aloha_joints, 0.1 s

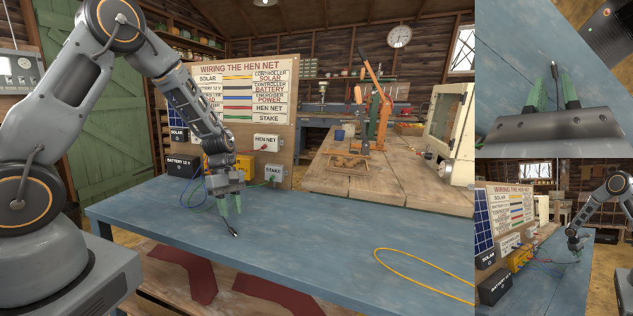R joints 22 27 116 -27 45 125, 402 -200 66, -19 -27 -94, -80 60 0, 27. Torso joints 485. Base. Camera -89 -457 375, 87 41 -28, 43 -90 -1
[0.376, 0.476, 2.018, -0.464, 0.790, 2.189, 0.29, 0.485, 0.000, 0.000, 0.000]

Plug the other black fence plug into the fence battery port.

[0.381, 0.513, 2.022, -0.484, 0.753, 2.212, 0.29, 0.485, 0.000, 0.000, 0.000]
